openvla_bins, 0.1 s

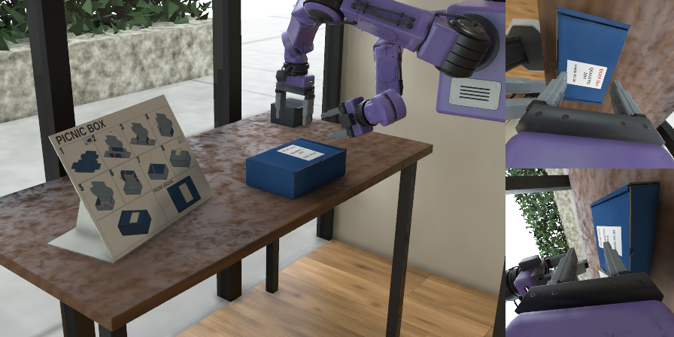R 214 -119 1748, -59 15 79, 32 95 6, 50. L 113 -143 1765, -3 93 36, -77 -25 59, 80. Base. Camera 671, 0 -94 -35

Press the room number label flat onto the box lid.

done
